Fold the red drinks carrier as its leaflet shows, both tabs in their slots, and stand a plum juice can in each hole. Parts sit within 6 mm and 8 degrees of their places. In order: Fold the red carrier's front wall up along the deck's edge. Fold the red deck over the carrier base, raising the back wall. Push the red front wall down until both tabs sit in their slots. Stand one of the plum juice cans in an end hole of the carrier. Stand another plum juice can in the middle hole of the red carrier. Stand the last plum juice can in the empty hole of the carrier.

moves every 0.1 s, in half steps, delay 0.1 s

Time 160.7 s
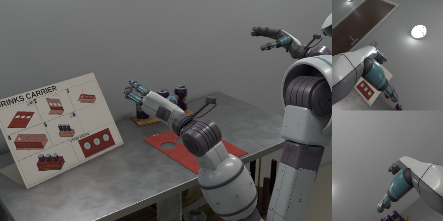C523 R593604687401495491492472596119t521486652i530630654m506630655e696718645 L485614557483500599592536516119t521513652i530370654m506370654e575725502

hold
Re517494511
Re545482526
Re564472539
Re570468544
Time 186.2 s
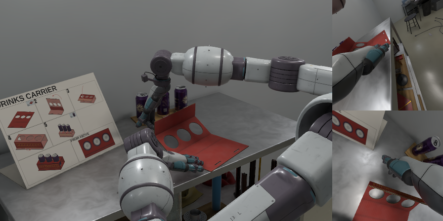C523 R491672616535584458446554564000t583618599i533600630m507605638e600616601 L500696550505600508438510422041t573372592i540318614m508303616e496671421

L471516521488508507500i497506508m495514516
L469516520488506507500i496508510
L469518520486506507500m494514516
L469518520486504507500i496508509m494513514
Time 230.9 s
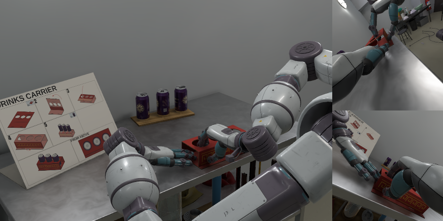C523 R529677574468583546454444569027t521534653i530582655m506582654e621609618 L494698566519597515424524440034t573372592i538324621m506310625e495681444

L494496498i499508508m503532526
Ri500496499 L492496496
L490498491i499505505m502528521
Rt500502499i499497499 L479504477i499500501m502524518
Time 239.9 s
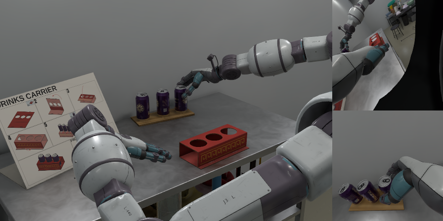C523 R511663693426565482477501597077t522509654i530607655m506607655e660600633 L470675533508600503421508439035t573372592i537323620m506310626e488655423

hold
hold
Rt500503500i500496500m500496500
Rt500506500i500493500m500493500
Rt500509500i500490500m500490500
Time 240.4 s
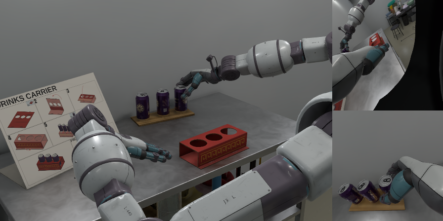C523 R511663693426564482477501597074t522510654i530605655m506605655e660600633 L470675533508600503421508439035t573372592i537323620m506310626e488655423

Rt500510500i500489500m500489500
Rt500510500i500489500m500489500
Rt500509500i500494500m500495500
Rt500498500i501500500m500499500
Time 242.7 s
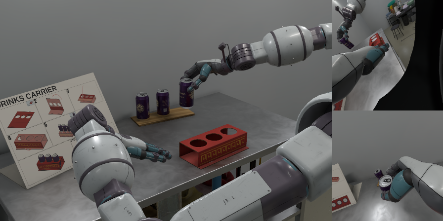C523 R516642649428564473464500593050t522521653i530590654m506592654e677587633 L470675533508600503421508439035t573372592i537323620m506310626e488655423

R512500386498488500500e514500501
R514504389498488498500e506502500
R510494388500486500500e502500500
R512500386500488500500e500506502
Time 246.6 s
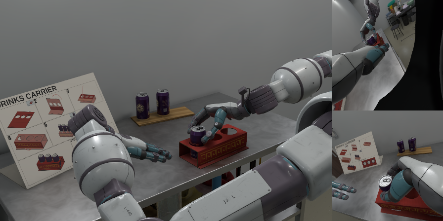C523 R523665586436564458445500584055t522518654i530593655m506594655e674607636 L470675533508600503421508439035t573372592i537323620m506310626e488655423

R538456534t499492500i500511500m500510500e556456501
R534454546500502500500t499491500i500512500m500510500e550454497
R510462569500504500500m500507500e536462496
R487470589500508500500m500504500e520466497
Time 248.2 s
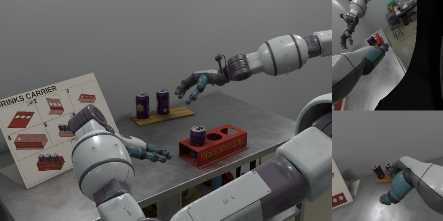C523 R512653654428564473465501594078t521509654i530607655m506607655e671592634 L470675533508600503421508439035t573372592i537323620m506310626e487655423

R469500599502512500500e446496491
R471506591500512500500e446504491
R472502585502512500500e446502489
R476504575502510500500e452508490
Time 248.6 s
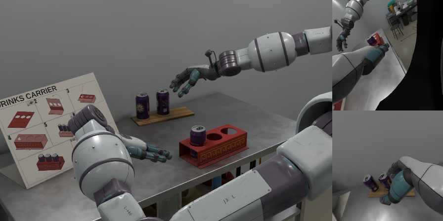C523 R506653675426564478473501596078t521509654i530607655m506607655e661591632 L470675533508600503421508439035t573372592i537323620m506310626e488655423

R484500547
R493500520500504500500
hold
hold
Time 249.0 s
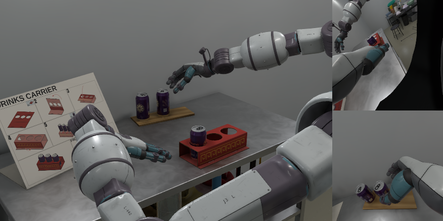C523 R502653685425564482477501597078t521509654i530607655m506607655e654592630 L470675533508600503421508439035t573372592i537323620m506310626e488655423

hold
R480520495
R460536492
R448546489
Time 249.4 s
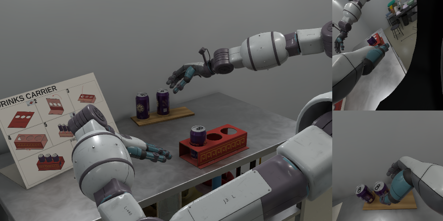C523 R501654685425564482477500597078t521509654i530607655m506607655e653593630 L471675533508600503421508439035t573372592i537323620m506310626e488655423

R452540492
R466530492e458518490
R478520495e472514493
R488506497
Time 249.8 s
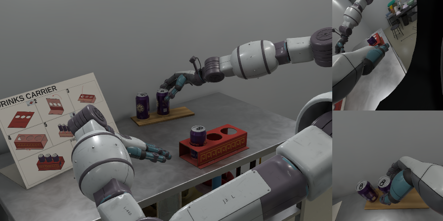C523 R492663683426564482477501597078t521509654i530607655m506607655e643599628 L470675533508600503421508439035t573372592i537323620m506310626e488655423

hold
hold
hold
hold
Rt500502500i500497500m500496500
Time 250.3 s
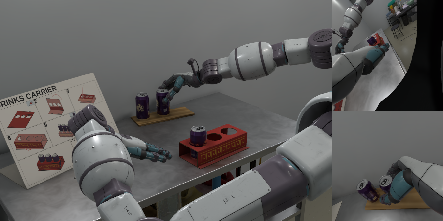C523 R491663683425564482477501597078t521509654i530607655m506607655e642600628 L470675533508600503421508439035t573372592i537323620m506310626e488655423

Rt500506500i500493500m500493500
Rt500509500i500490500m500490500
Rt500510500i500489500m500489500
Rt500510500i500489500m500489500
Rt500509500i500490500m500495500
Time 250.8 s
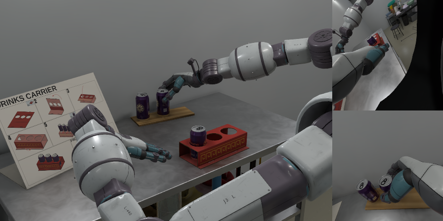C523 R491663683425564482477501597060t521517654i530598655m506597655e642600628 L470675533508600503421508439035t573372592i537323620m506310626e488655423

Rt500499500i500499500m500501500
Rt501512498i500493498m500495498
Rt502526494i500484496m500490497
Rt503538490i499475494m501486496
hold
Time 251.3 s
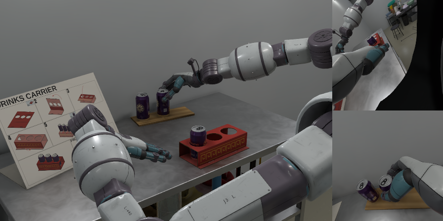C523 R491663683425564482477501597051t522521653i530592654m505593654e642600628 L470675533508600503421508439035t573372592i537323620m506310626e488655423

Rt503538490i499473494m501484496
R502488500
R502466500i500474493
R507440488500498500500e516456499
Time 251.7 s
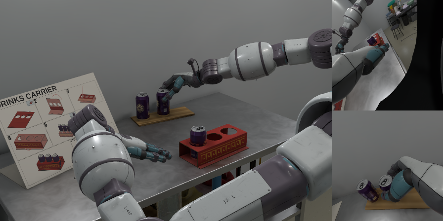C523 R491663682425564482477501597050t521522653i530591655m506592654e642600628 L470675533508600503421508439035t573372592i537323620m506310626e488655423

R518418467500496500500e534436502
R533416442500492500500e556434507
R544428424500490500500e572442510
R548450414500490500500e574454510
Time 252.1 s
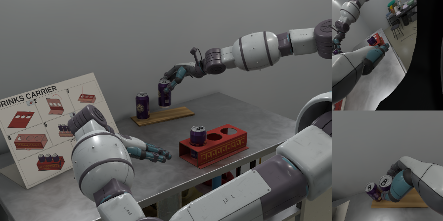C523 R494649677426564481475500597050t521521653i530591655m506592654e648590628 L470675533508600503421508439035t573372592i537323620m506310626e488655423

R551470407500488500500e578468510
R553488401498486498500e573486512
R555496401498486498500e574490510
R555498399498486500500e566492507
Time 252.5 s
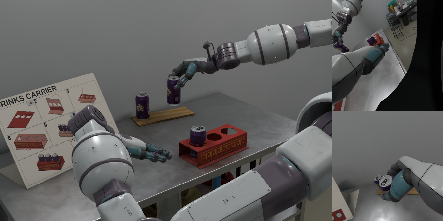C523 R504642659427564476469500595050t521521653i530590655m506592654e663584631 L470675533508600503421508439035t573372592i537323620m506310626e488655423

R555500399498486500500e564494505
R555500399498486500500e560500505
R553500401498486500500t505539489e554498503
R553500401500486500500e552502503
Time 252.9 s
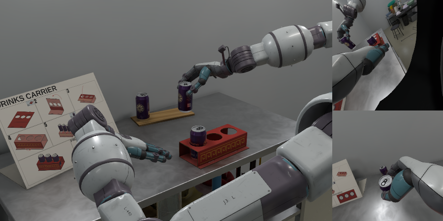C523 R515642639429564470461500592050t521521653i530590655m506592654e676584632 L470675533508600503421508439035t573372592i537323620m506310626e488655423

R555502399500486498500e548500500
R555502401498486498500e548502500
R553504405498486500500e544506500
R547510412498488500500e532506500
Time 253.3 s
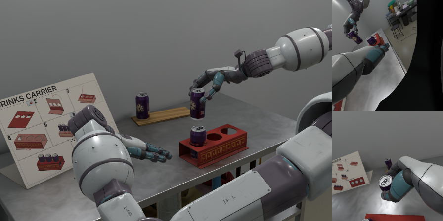C523 R526642619432564465454500589049t521521653i530591655m506592654e686585633 L470675533508600503421508439035t573372592i537323620m506310626e488655423

R540516426498490500500e528510501
R533518436498490500500e518514501
R531526444500490500500e516522503
R524524455
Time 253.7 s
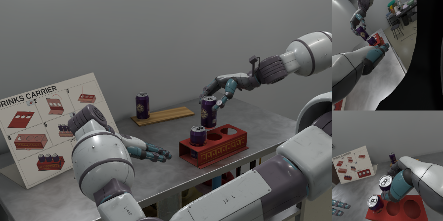C523 R534644604434564460448500585049t521521653i530591655m506592654e692587633 L470675533508600503421508439035t573372592i537323620m506310626e488655423

R513514477
hold
hold
hold
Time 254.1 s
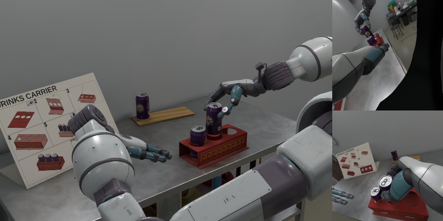C523 R538648598435564458446500584049t521521653i530591655m506592654e694591634 L470675533508600503421508439035t573372592i537323620m506310626e488655423

R500506500
R500514500
R500522500t506539489
R500524500
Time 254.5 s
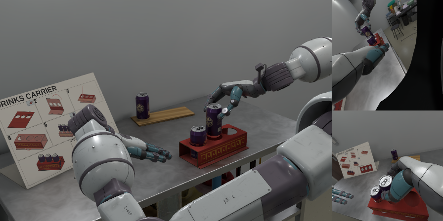C523 R538650598436564458445500584049t521521653i530591655m506592654e693593634 L470675533508600503421508439035t573372592i537323620m506310626e488655423

R500536500e496526504 Le500502500
R502548500e498536506
R500556500e494544506
R500556502e498546506
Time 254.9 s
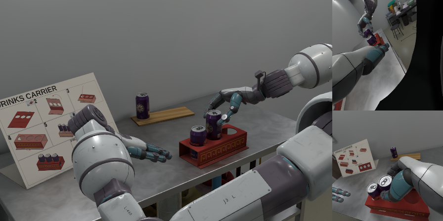C523 R538656597436564458445500584049t523521653i530591655m506592654e693597635 L470675533508600503421508439035t573372592i537323620m506310626e488655423

R500540502
R502526500
R500510500
hold
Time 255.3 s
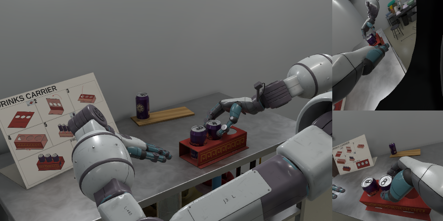C523 R537665598436564458445500584049t523521653i531591655m506592654e692605636 L470675533508600503421508439035t573372592i537323620m506310626e488655423

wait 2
Rt501520496i499487497m500493498
R500502500t499500500i500499500m500499500
R500500500t500499500i500501500m500501500
hold
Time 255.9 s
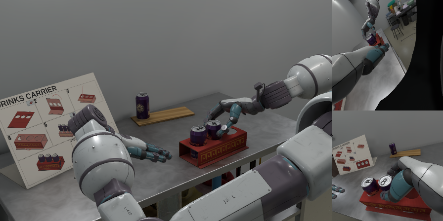C523 R537665598436564458445500584054t524518653i531592655m506593655e692605636 L470675533508600503421508439035t573372592i537323620m506310626e488655423

R502498500t500501500i500501500m500501500
R504496502t500500499i500501500m500501500
R517482511t500496500i500505500m500505500
R531466522t499494500i499509500m500509500
R536452532t498491500i499512500m500511500e545448488
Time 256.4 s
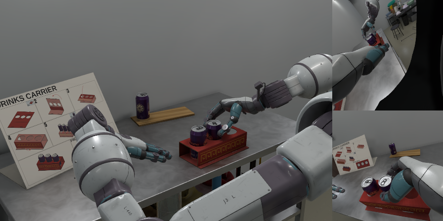C523 R539663599436564458446500584059t524517653i531596655m506596655e696602635 L470675533508600503421508439035t573372592i537323620m506310626e488655423

R526450539t498492500i499511500m500510500
R491450554500504500500t499495500i500506500m500506500
R458460568498510498500e472456497
R432468577500512498500e442462499
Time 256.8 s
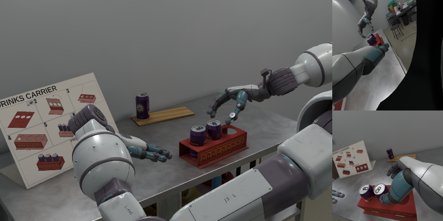C523 R543654606435564459446500584078t522508653i530607655m506607655e701595634 L471675533508600503421508439035t573372592i537323620m506310626e488654423

R426482580500512498500t500501500e436476501 Le500504500
R424490580500512500500e432490502
R426492582502512502500e432496502
R426504580502514500500e428504500
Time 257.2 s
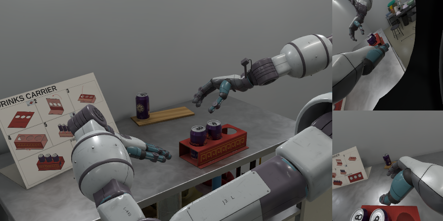C523 R528650622433564463453501588078t522508653i530607655m506607655e689589634 L470674533508600503421508439035t573372592i537323620m506310626e488655423

R424500582502514500500e426502498
R424508580500514500500e426504496
R422496582502514502500e420498492
R426502580502514500500e418504490
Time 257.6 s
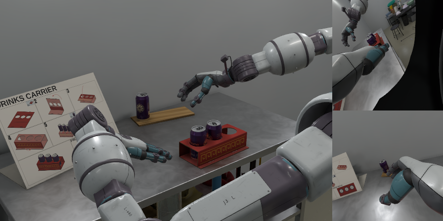C523 R513650639430564469460501592078t522509653i530607655m506607655e674588633 L470675533508600503421508439035t573372592i537323620m506310626e488655423

R426504580500514500500e416512490 Le500500498
R424500582500514500500e415512486
R426502580502514500500e411512481
R430510574502514500500e413520479
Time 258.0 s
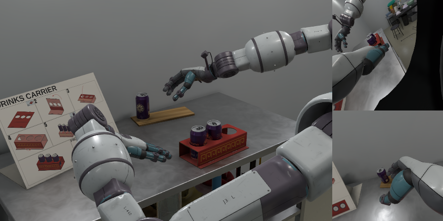C523 R498649656428564474468501595078t522509653i530607655m506607655e657588630 L470674533507600503421508439035t573372592i537323620m506310626e487655423

R434510569502512500500e417522478
R441516563502512500500e423526476
R447520557502510500500e427532476
R466516536500508500500e451524483
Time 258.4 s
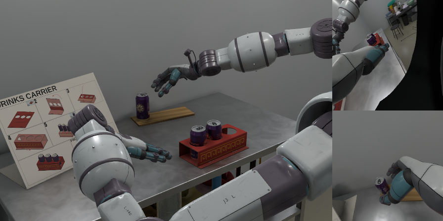C523 R485651670426564480475501597078t522509653i530607655m506607655e640591626 L470675533508600503421508439035t573372592i537323620m506310626e488655423

hold
hold
R502500500
hold
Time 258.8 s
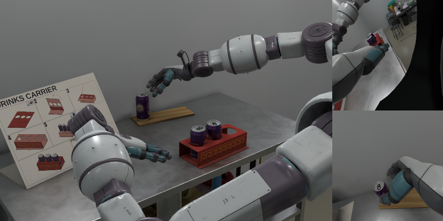C523 R481653674426564482478501597078t522509653i530607655m506607655e634594623 L470675533508600503421508439035t573372592i537323620m506310626e488655423

hold
R478522497
R460536492
R449546487
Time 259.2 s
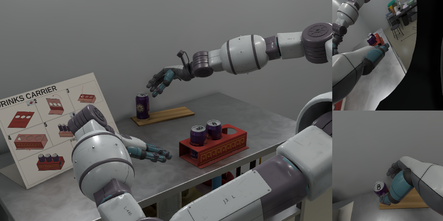C523 R480654675425564483478501598078t522509653i530607655m506607655e633595623 L471675533508600503421508439035t573372592i537323620m506310626e488655423

R452538492
R464530492e459526480
R478520495e471518486
R490508499e486504491
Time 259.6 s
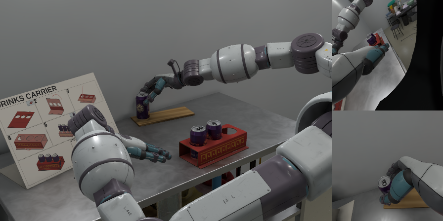C523 R470662672426565482478501597078t522509653i530607655m506607655e623603619 L470675533508600503421508439035t573372592i537323620m506310626e488655423

Re494504498
hold
hold
hold
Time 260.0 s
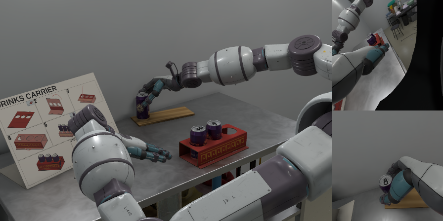C523 R469663672425564483478501598078t522509653i530607655m506607655e621604618 L470675533508600503421508439035t573372592i537323620m506310626e488655423

Rt500504500i500497500m500496500
Rt500507500i500494500m500493500
Rt500510500i500491500m500490500
Rt499511500i500489500m500489500
Rt499510500i500489500m500489500
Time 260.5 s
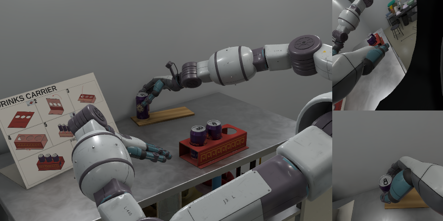C523 R469663672425564483478501598063t522516653i530600655m506599655e621604618 L470675533508600503421508439035t573372592i537323620m506310626e488655423

Rt500509500i500489500m500493500
Rt500497500i500499500m500500499
Rt501512498i500492498m500496498
Rt502527494i499484496m500491497
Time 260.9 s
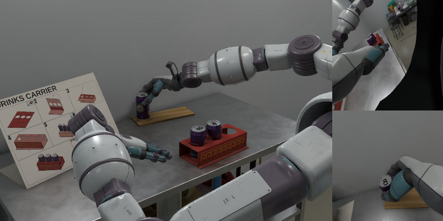C523 R469663672425564483478501598053t521520653i530593655m506594654e621604618 L470675533508600503421508439035t573372592i537323620m506310626e488655423

Rt503539490i499476494m500487497
Rm500487497
Rt503538490i500474494m501485497
R500488500
R500468500
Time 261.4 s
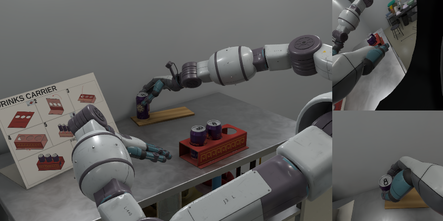C523 R469663672426565483478501598050t521522653i530591655m506593654e621603618 L470675533508600503421508439035t573372592i537323620m506310626e488655423

R512442493e520456507
R531422478502496500500e547438518
R552418463502494500500e571428528
R567430451500492500500e589434531
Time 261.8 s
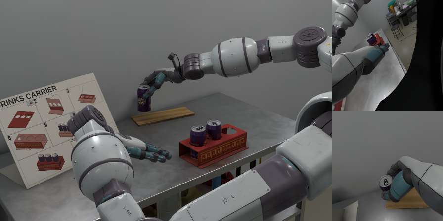C523 R473652669426564482477500597050t520522653i531591655m506593655e625596619 L470675533508600503421508439035t573372592i537323620m506310626e488655423

R577450444498490500500t505539489i499476494e597442531
R583466438498488500500e603452529
R588482434498486500500e603466527
R590496433498486500500e601480525
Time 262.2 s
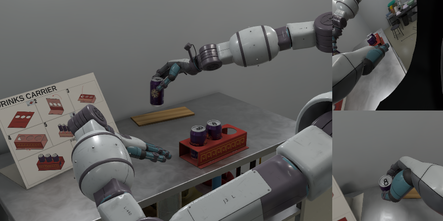C523 R488642658426564478471500596049t521522653i531591655m506593655e644585626 L470675533508600503421508439035t573372592i537323620m506310626e488655423

R590498435498486500500e599484521
R590502435498486498500e595488517
R590502435498486498500e593490513
R588500432498488498500e592492509
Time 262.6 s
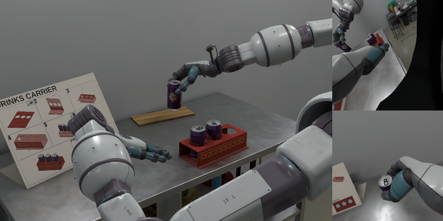C523 R506642645428564472464500593049t521522653i531591655m506593655e664582630 L470675533508600503421508439035t573372592i537323620m506310626e488655423

R590502433498488500500e590498507
R588500432498486500500e590494503
R590500435498486500500e588492499
R588502434498486498500e586496496
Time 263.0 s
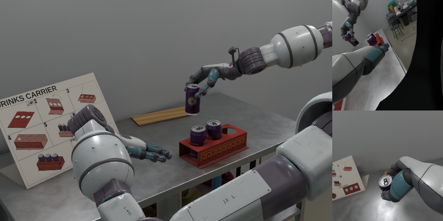C523 R523642632430564467457500590049t521522653i531591655m506593655e682582632 L470675533508600503421508439035t573372592i537323620m506310626e488655423

R585504436500488498500e582500494
R581506438500488498500e577502492
R573512444498488500500e569504492
R563516453498490500500e560510493
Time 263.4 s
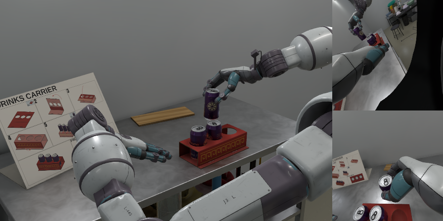C523 R540643619433564462451500587049t521522653i531591655m506593655e699583631 L470675533508600503421508439035t573372592i537323620m506310626e488655423

R554522461498492500500e550516495
R550528463498492498500e542516494
R540524470e534516496
R521512483500496500500e518506497
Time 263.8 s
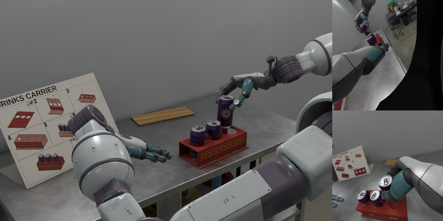C523 R551647611435564459446500584049t521522653i531591655m506593655e710586630 L470675533508600503421508439035t573372592i537323620m506310626e488655423

Re504498498
hold
hold
R500506500
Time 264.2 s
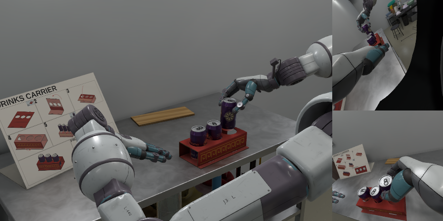C523 R552648610436564458445500584049t521522653i531591655m506593655e712588630 L470675533508600503421508439035t573372592i537323620m506310626e488655423

R500514500
R500522500t506539489m500485496
R500524500
R500538500
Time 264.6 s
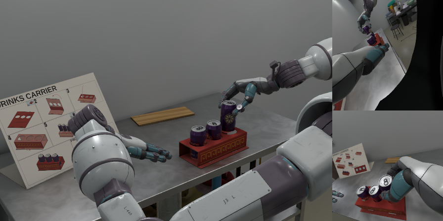C523 R552651610436564458445500584049t522522653i531591655m506593655e712590630 L470675533508600503421508439035t573372592i537323620m506310626e488655423

R500548500
R500558500e494542508
R500554500e494540508 Le500498500
R500540500e494534504
